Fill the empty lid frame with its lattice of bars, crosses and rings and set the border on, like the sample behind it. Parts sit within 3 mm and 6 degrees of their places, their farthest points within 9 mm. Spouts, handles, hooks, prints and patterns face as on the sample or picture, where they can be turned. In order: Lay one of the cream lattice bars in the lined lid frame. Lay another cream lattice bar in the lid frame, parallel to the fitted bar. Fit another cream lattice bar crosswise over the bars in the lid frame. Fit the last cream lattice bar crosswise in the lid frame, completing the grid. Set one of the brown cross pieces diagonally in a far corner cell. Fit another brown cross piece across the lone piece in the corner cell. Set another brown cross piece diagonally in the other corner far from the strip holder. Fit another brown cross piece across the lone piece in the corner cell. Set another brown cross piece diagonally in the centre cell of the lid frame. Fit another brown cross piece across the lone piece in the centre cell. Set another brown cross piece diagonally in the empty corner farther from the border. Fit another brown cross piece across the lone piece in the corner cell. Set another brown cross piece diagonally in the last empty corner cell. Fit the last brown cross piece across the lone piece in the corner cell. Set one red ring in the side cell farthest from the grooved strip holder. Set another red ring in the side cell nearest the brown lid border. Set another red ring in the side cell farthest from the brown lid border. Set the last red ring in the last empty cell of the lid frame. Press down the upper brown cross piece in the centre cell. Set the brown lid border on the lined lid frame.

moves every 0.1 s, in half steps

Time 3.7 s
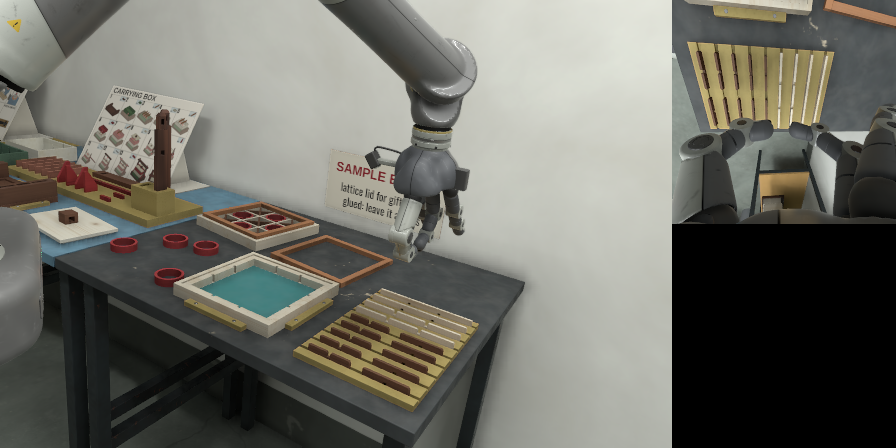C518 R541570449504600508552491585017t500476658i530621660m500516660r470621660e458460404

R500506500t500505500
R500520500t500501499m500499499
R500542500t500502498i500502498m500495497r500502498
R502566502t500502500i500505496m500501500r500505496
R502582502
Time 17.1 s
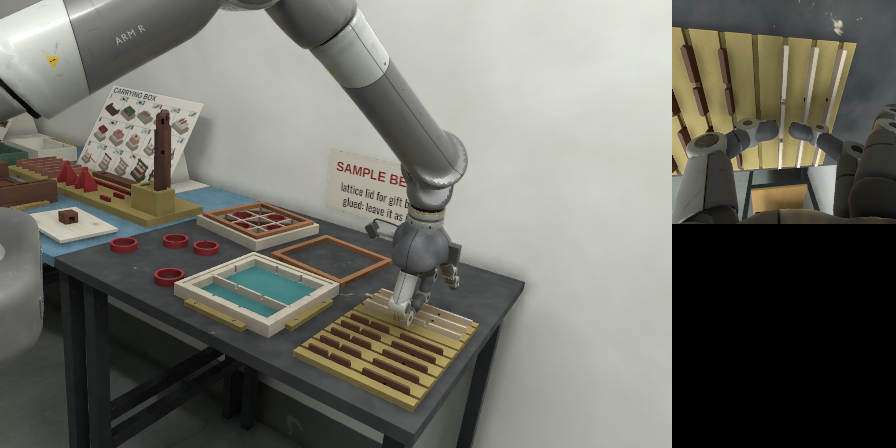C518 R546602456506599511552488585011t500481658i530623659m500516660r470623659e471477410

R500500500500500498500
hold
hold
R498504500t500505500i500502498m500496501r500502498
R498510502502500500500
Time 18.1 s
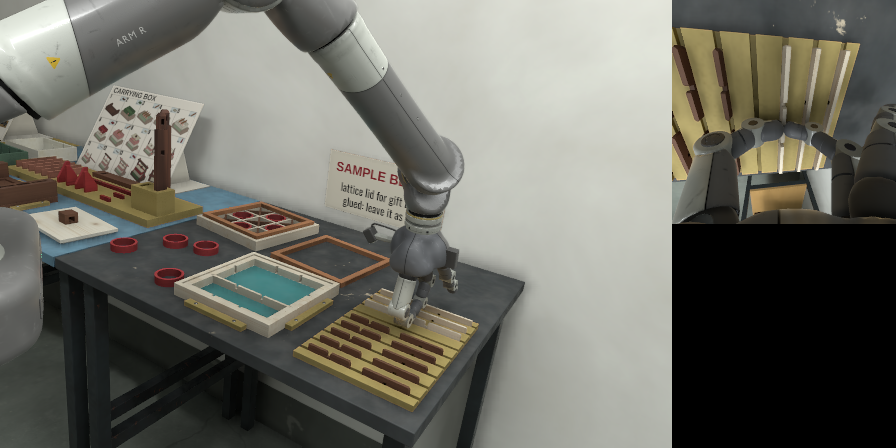C518 R546604456507599512552486585000t500487658i530622660m500510661r470622660e471477410

R500502500t500501498i500500499m500496497r500500499
Rt500502497i500496503m500495496r500496503
Rt500503498i500494505m500495497r500494505
Ri500495504m500496498r500495504
R500498500i500497502r500497502
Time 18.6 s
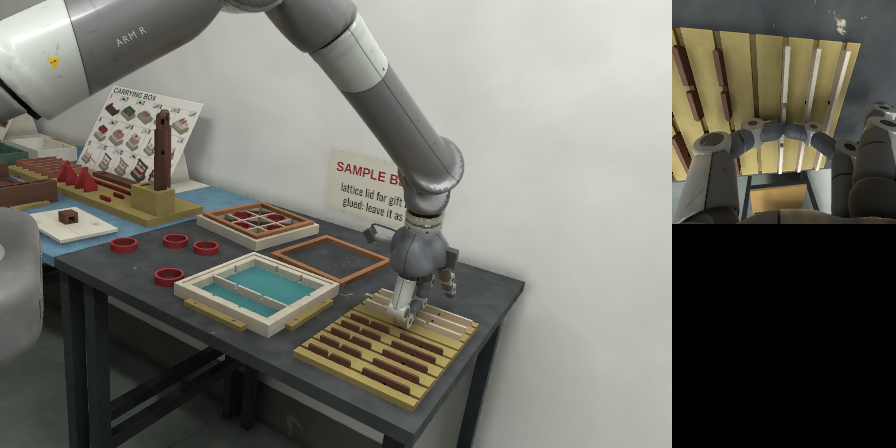C518 R546604456507599512552486585000t500487658i530614666m500509659r470614666e471477410

R500496502
R498488502
R493480503
R477476506
R459472512i500503498r500503498
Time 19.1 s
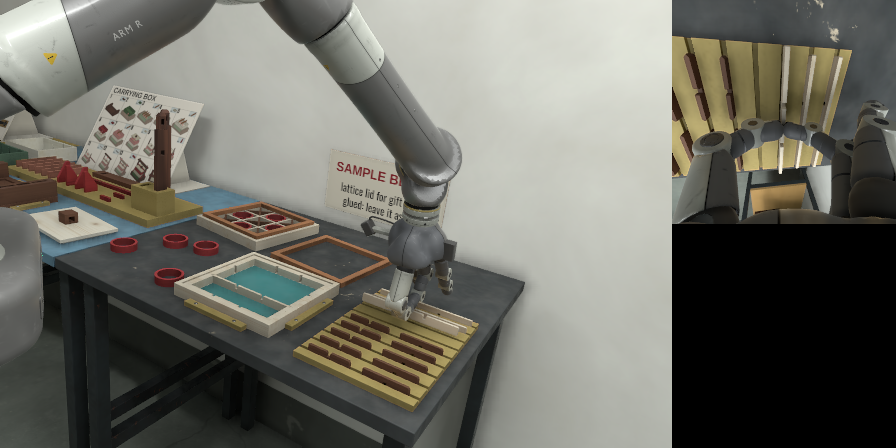C518 R544601457507599512552486585000t500487658i530608670m500509660r470608670e469474410

R441472519498500500500
R423474525
R408486530
R398496533498500502500
R397500536
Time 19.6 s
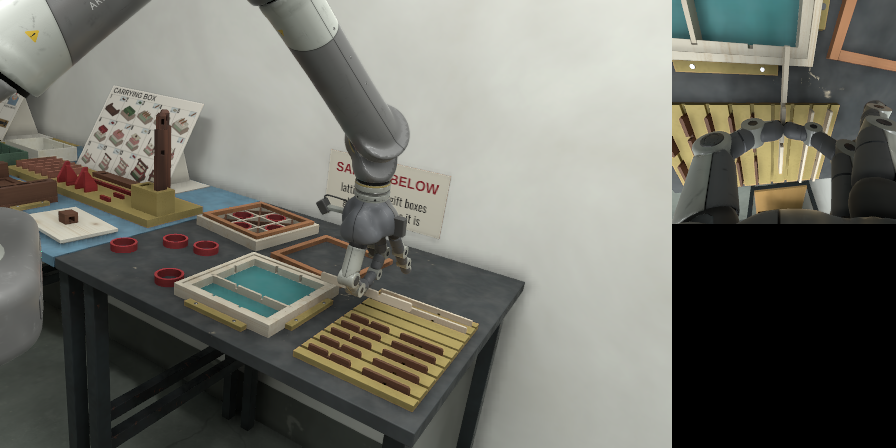C518 R521596464507599511552487585000t500487658i530610669m500509660r470610669e456463413

R397500536e443472523
R396500534498500500500
R398500533
R408500530498500502500
R421500525
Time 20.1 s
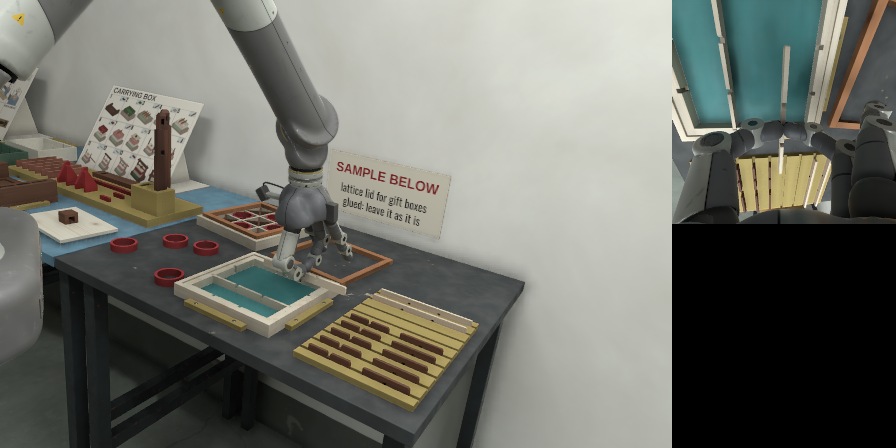C518 R494596473507599510552488585000t500487658i530610669m500509660r470610669e440456418

R439504520498500502500
R456508514
R475510509
R487510505
hold
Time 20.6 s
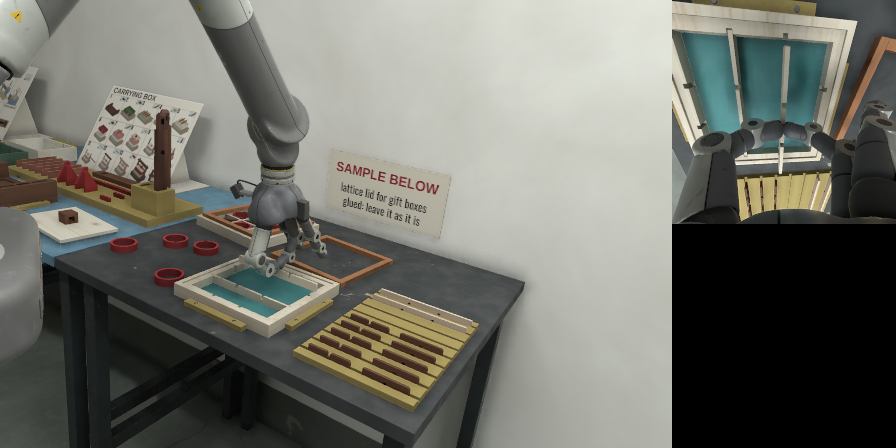C518 R483598477506599509552489585000t500487658i530610669m500509660r470610669e436456420

hold
hold
R493504503509500496500
R483510509517500493500
R487508507509500496500
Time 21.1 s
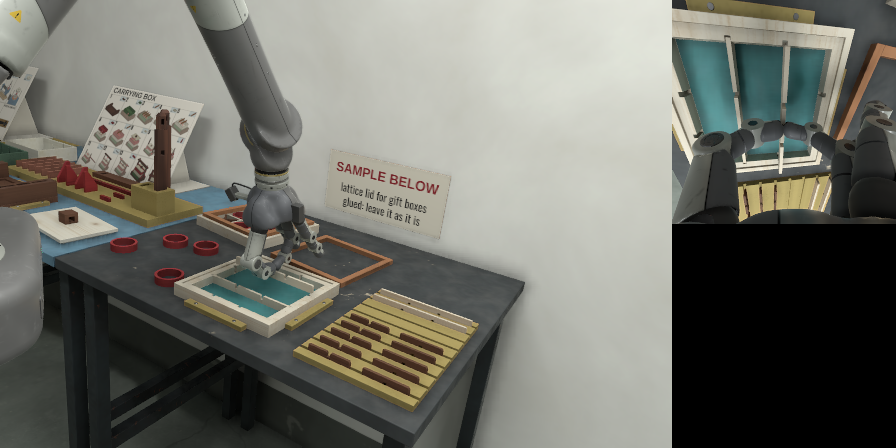C518 R481599478508598515552483584000t500487658i530610669m500509660r470610669e436455419

R493506505498500500500
hold
hold
hold
R502500500498500502500
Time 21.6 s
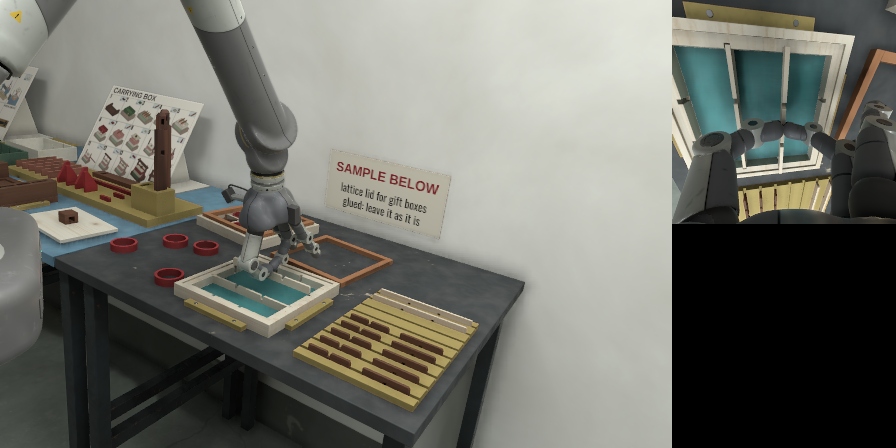C518 R480600479508599514552483584000t500487658i530610669m500509660r470610669e435455420

R502502502494500503500
R500504502
R498504500
R500504500
R502504500
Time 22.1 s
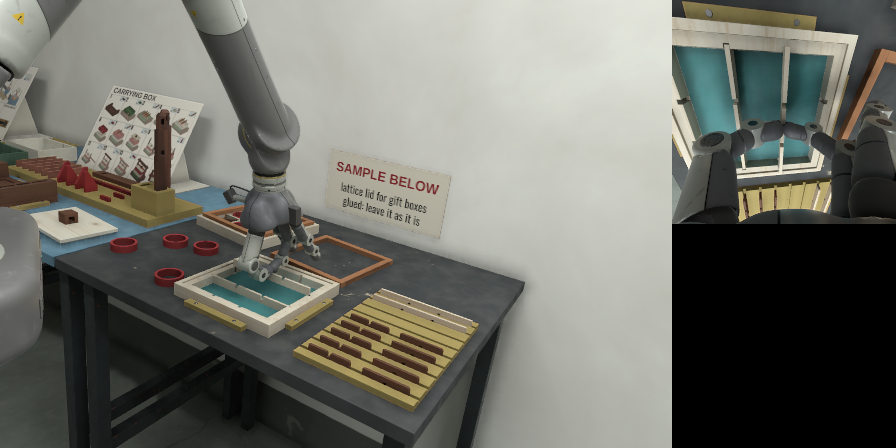C518 R480601479507599512552486584000t500487658i530610669m500509660r470610669e436456421

R500504500
R500504500
R500504500
hold
hold
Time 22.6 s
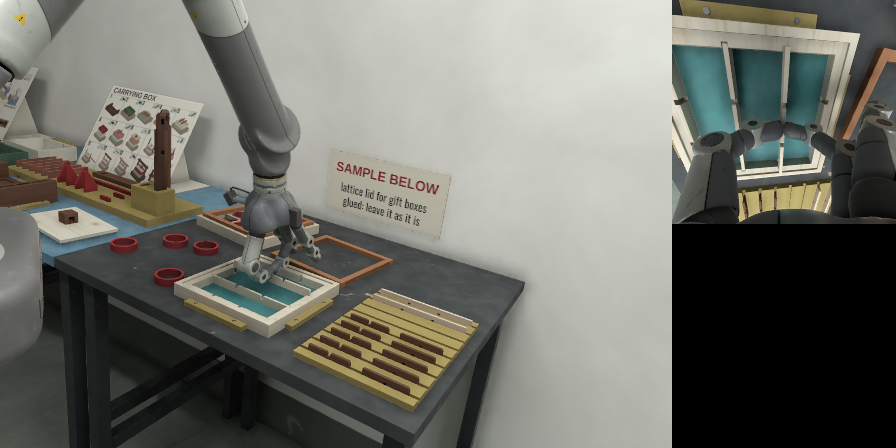C518 R480601479507599512552486584000t500487658i530610669m500509660r470610669e436457422

R500506500
R500512500m500496499
R500516500
R500518500
R500518500
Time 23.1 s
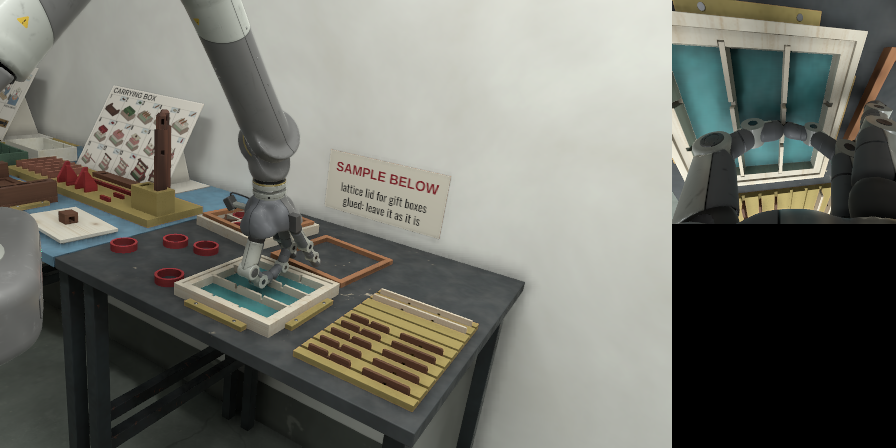C518 R480604479507599512552486584000t500487658i530610669m500509660r470610669e437458423

R500516500
R500514500
R500518500
hold
hold
R500506500t500503500m500496500
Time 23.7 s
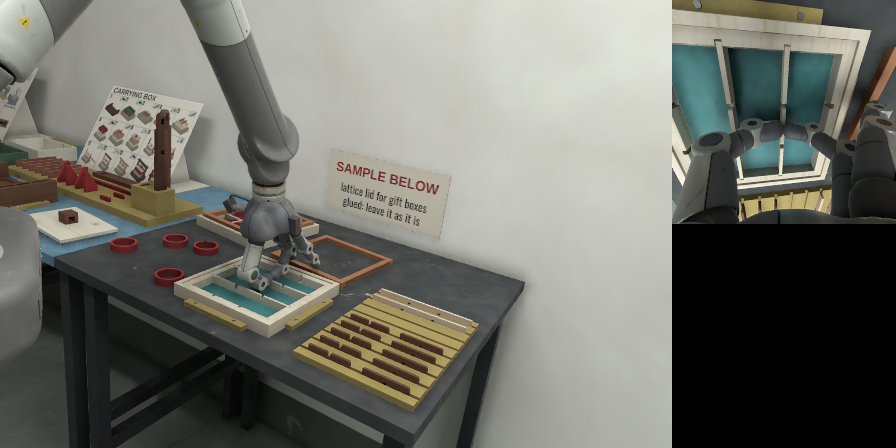C518 R480605479507599512552486584000t500487657i530610669m500509658r470610669e438459423

R500498500t500501500i500501500m500499500r500501500
R500494500t500499500m500501500
R500490500t500498499m500502499
R504484499t500495500i500503498m500506500r500503498
R509480496i500509494m500506501r500509494
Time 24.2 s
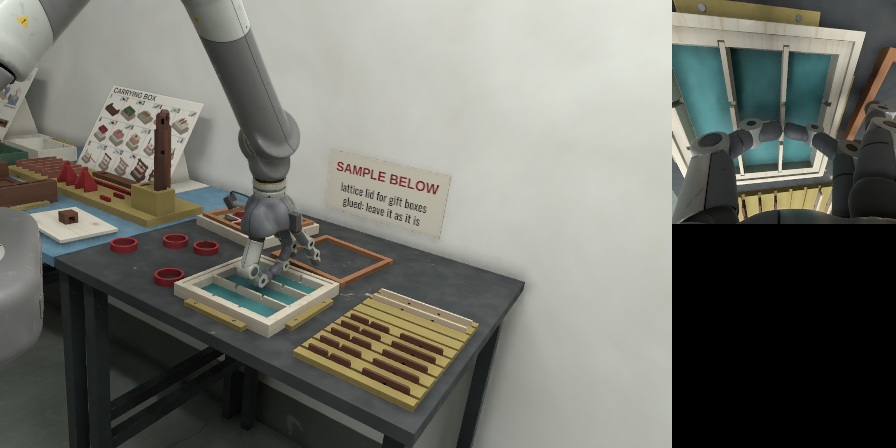C518 R481603479507599512552486584002t500485657i530611668m500511658r470610668e437457422

R525480493i500511492m500505501r500511492
R543482490i500508493m500503501r500508493
R566480485t500499500i500506495r500506495
R586480480i500505496r500505496
R601486477
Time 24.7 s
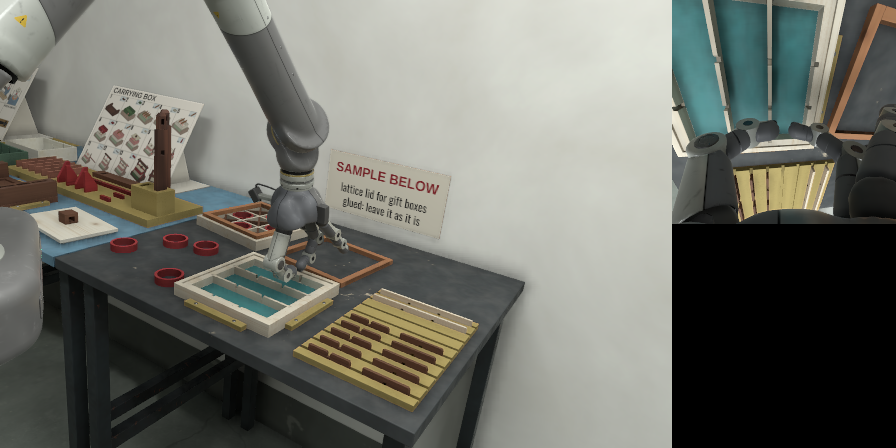C518 R495597475507599512552486584010t500482657i530623658m500516659r470623658e442458418

R611496475
R615500474i500501499r500501499
R615500472i500502498r500502498
R615500472
R613502473
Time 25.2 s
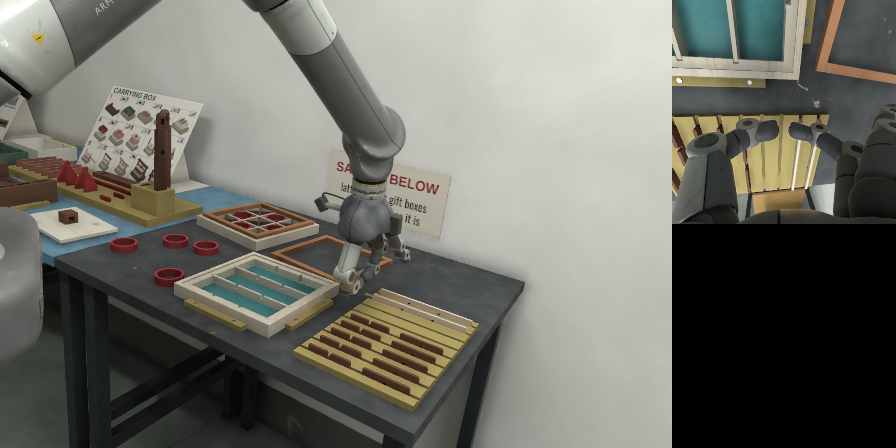C518 R526597468506599512552487584011t500482657i530623659m500516660r470623659e459467415

R603508476500500498500i500503497r500503497
R590516479
R566520485
R549520489
R529516494
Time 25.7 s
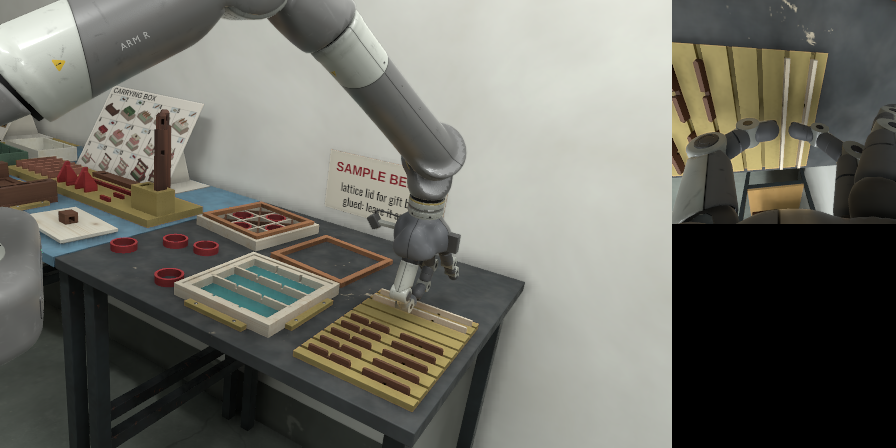C518 R548601463506599511552487585011t500482657i530622659m500516660r470622659e471480414

R516510497
R504506499
hold
hold
hold
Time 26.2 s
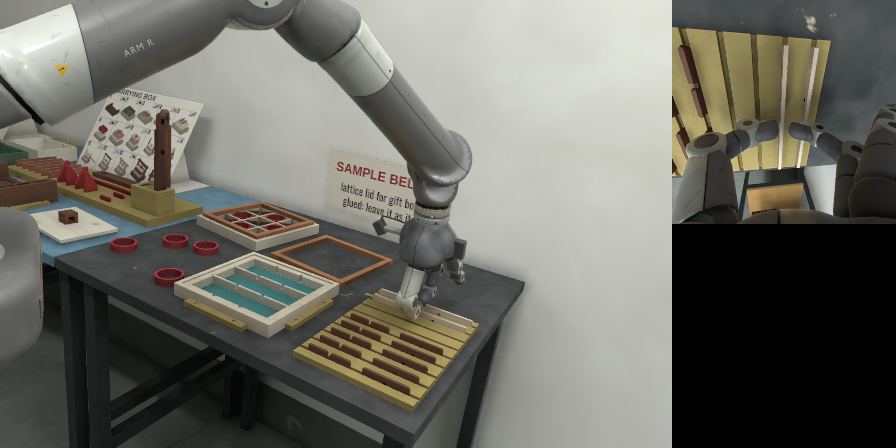C518 R550602463507599511552487584011t500482657i530622659m500516660r470622659e473481414

R500504500t500504500i500502498m500496500r500502498
R500510500498500500500t500505500
R500512502m500496500
R500508502t500504500i500503497m500496500r500503497
Rt500504500m500496500
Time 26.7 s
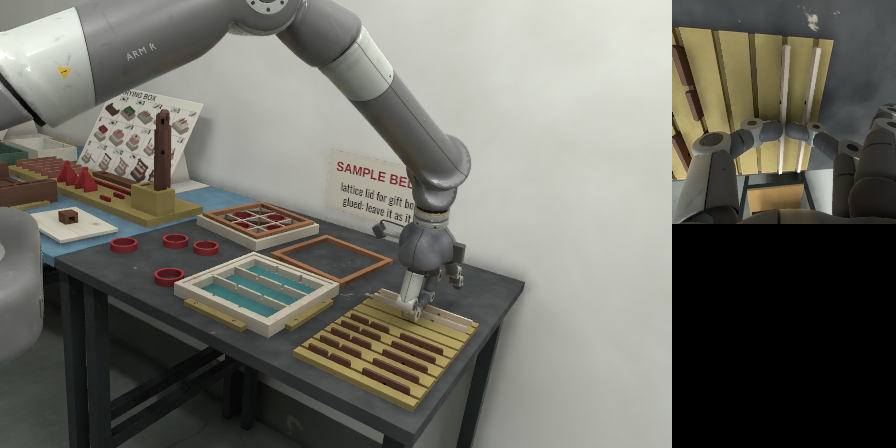C518 R550604463507599511552487585002t500486657i530621660m500511660r470621660e473483415

R500500498m500496500
Rt500499500m500499500
Rt500501499i500502498m500497498r500502498
Rt500502498i500498502m500496497r500498502
Ri500495504r500495504
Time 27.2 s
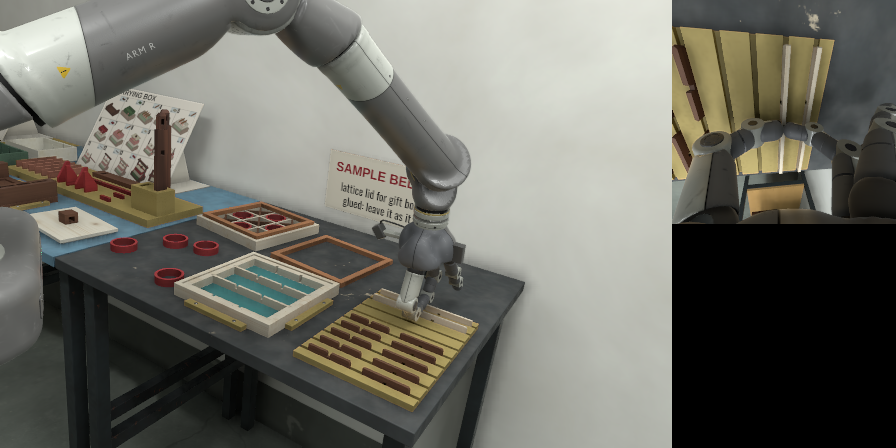C518 R550604463507599511552487585000t500487658i530619662m500509659r470619662e473483415

Ri500494504r500494504
R500498502i500494504m500496499r500494504
R500496502i500493505r500493505
R496488503500498500500i500492505r500492505
R490480502500494500500
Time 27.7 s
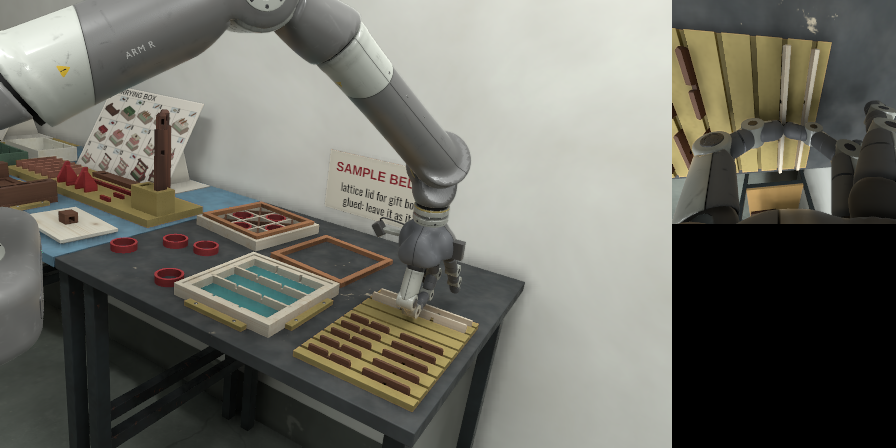C518 R550603464507599511551487585000t500487658i530608670m500509660r470608670e473482414

R476476502500486500500
R458472506500476502500t500503498i500495503r500495503
R437472512500464502500
R419474515500454500500
R404486518498446500500
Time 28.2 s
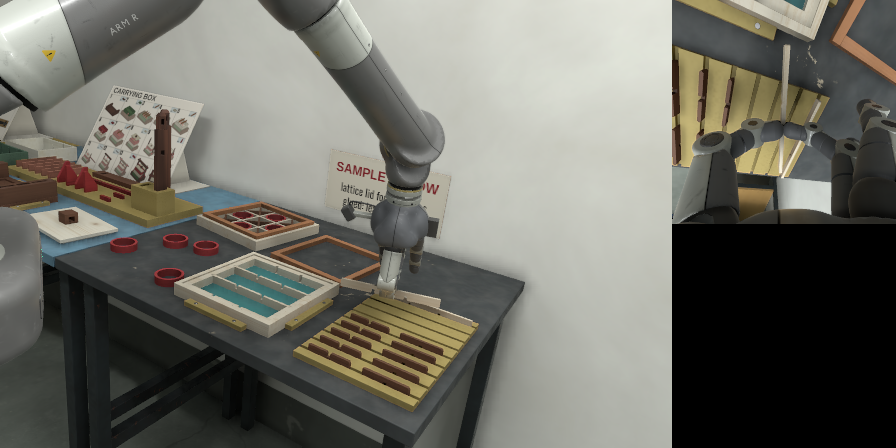C518 R534596466503599512521487597000t500487658i530602673m500509660r470602673e467472411

R396496522498440500500
R392500522498438500500
R392498522498438502500
R392500522498438502500
R392502522498438500500
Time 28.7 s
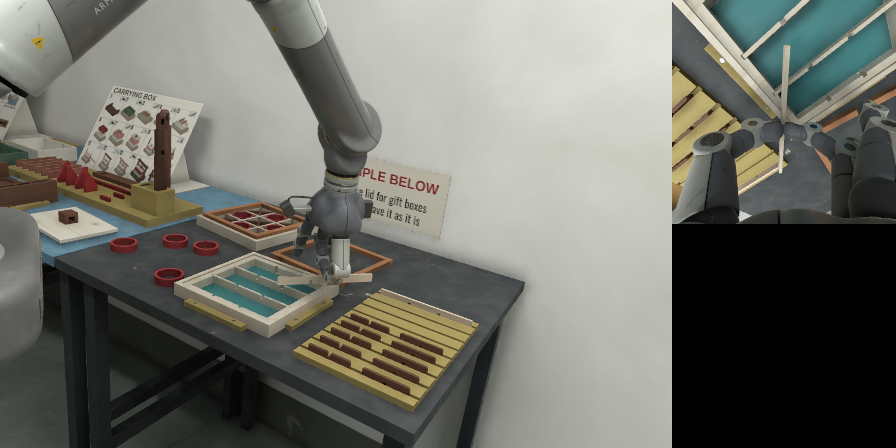C518 R504596472496599511463489592000t500487658i530602673m500509660r470602673e459463408

R390500523498438500500e469480506
R392498522498438500500e471482508
R404500518498444502500e479486506
R417500516500452502500
R436504514500464502500
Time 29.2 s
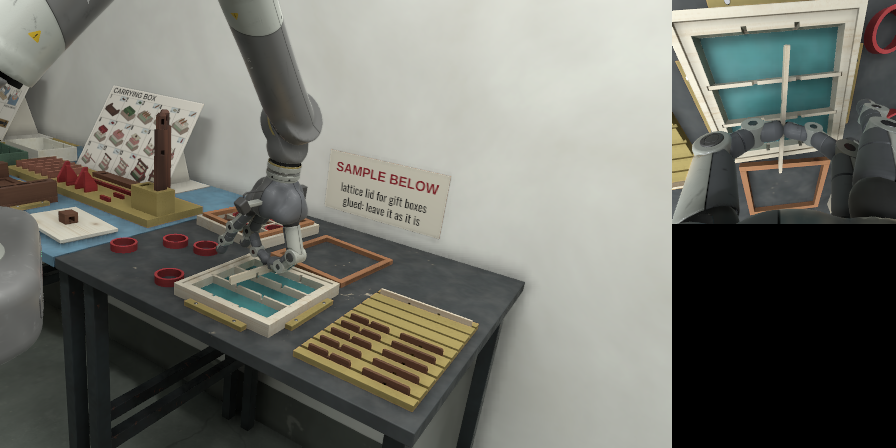C518 R477596477492599507421489561000t500487658i530602673m500509660r470602673e451458409

R453508511498474500500
R472510505498484500500
R486510503
R494506501500498502500
hold
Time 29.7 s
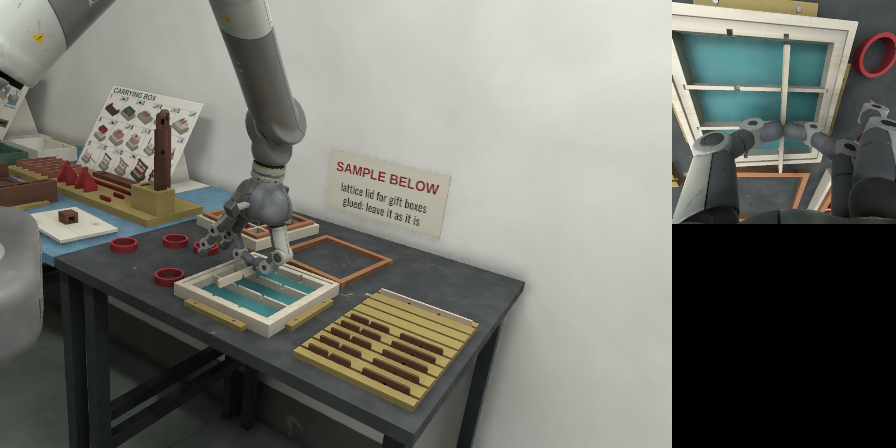C518 R472598478491599505415490552000t500487658i530602673m500509660r470602673e451459411

hold
hold
R496504491505500507500
R493508483510500512500
R495508483505502507500
R495504493500502498500
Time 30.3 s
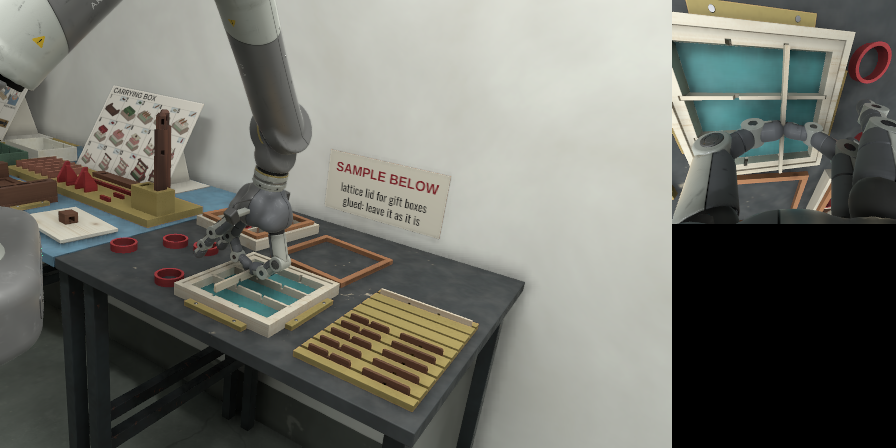C518 R471599476486599509416483552000t500487658i530602673m500509660r470602673e454459407

hold
hold
hold
hold
R500502500497498496500
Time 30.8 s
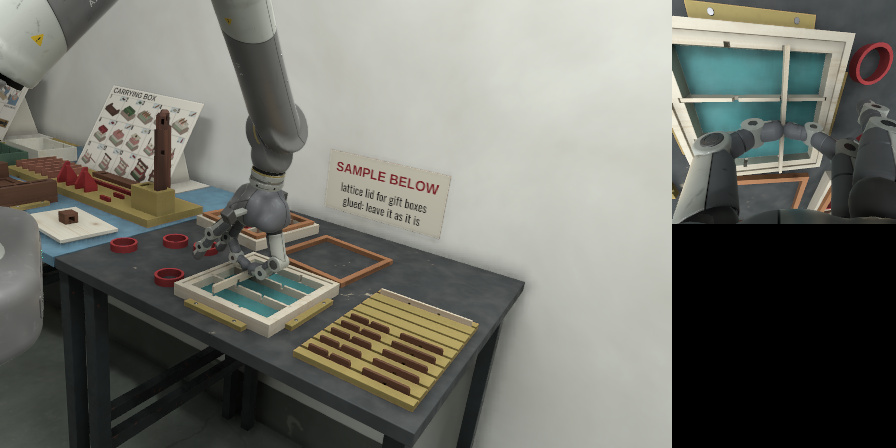C518 R470599476487599509416485552000t500487658i530602673m500509660r470602673e453458408

R500504500495498495500
R498504500
R500504500
R502504498
R500504500
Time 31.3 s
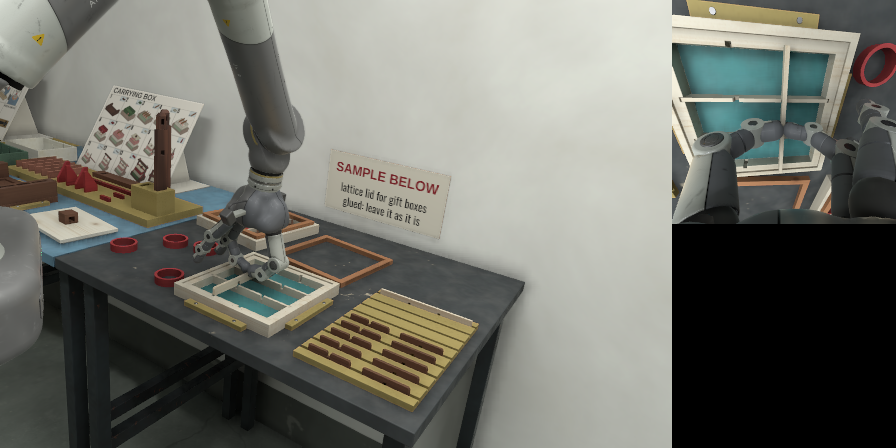C518 R470600476489599506415488552000t500487658i530602673m500509660r470602673e452459410

R500504500
R500506500
hold
hold
hold
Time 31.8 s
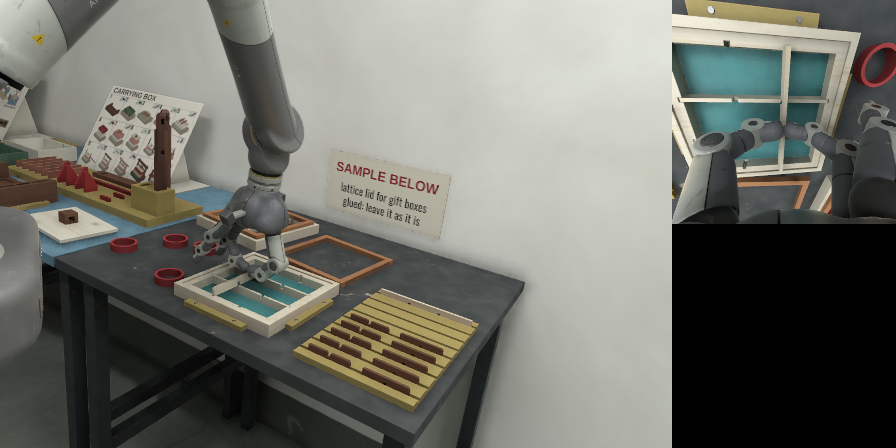C518 R470601476489599506415488552000t500488657i530602673m500509659r470602673e452459410

R502502498
R502500498500500502500
R500496500501500504500
R500494500503500504500
R500494500
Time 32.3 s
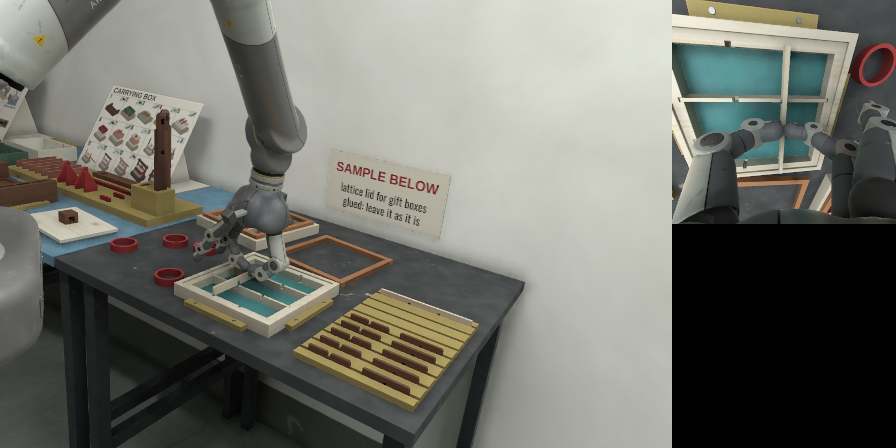C518 R470600476488599507416486552000t500488657i530602673m500509660r470602673e453459409

hold
hold
R500500500
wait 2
R498500500498500498500
R498502500495500497500
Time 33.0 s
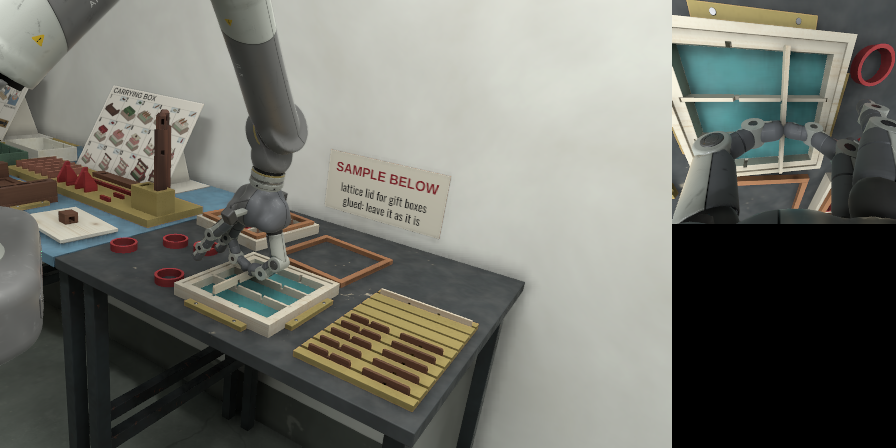C518 R470600476488599507416486552000t500488657i530602673m500509660r470602673e453459409

hold
R500504500
R500504500
R500504500
R500504500
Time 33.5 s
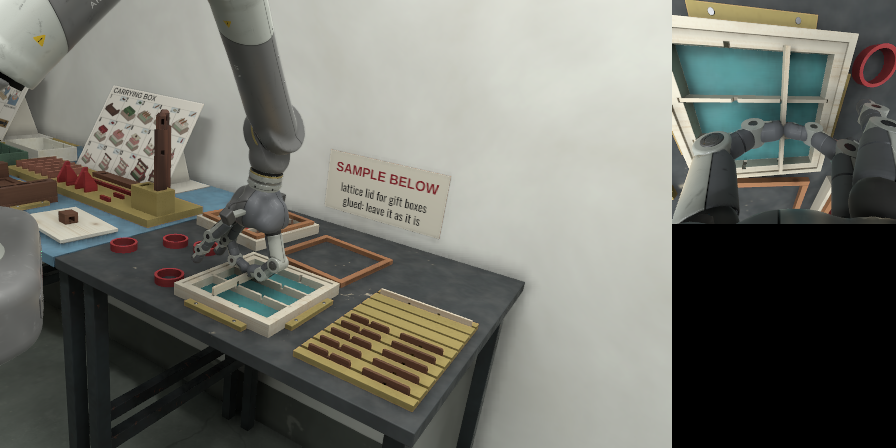C518 R470601476489599506415488552000t500488657i530602673m500509660r470602673e452459410

R500504500
R500504500
hold
hold
hold
R500504500
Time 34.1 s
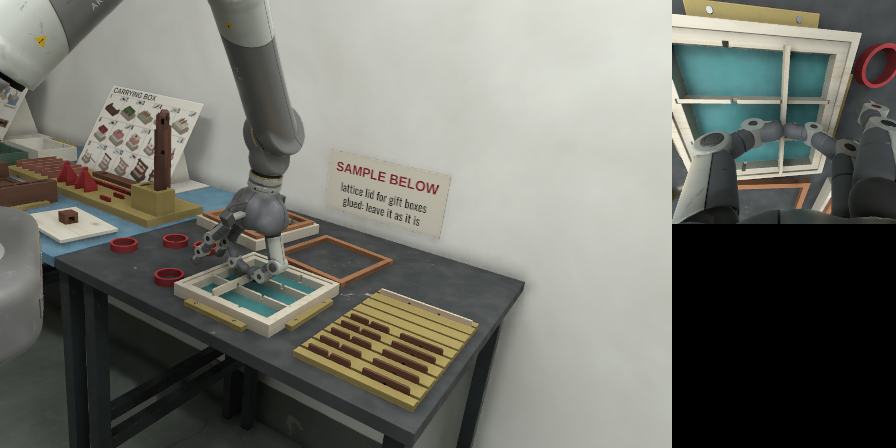C518 R470601476489599506415488552000t500488657i530602673m500509660r470602673e453460411

R500510500
R500514500
R500514500
R500514500
R500514500
